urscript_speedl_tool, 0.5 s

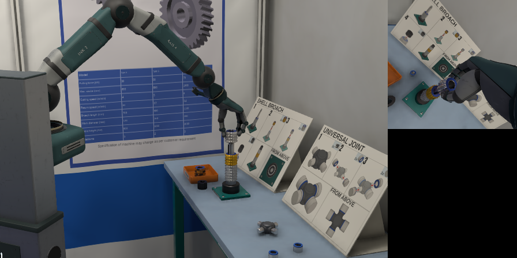R 128 517 1845, 1 100 -2, 91 0 41, 37, tips 15 19 124, 21 71 125, 4 71 125. Camera 746, 0 26 96, 100 1 0

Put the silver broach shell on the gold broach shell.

speedl(in_tool([0.003, 0.000, 0.082, 0.00, 0.00, 0.00]), a=5)
rq_move(195)
set_thumb([0.000, 0.000, 0.000])
set_index([0.000, 0.000, 0.000])
set_middle([0.000, 0.000, 0.000])
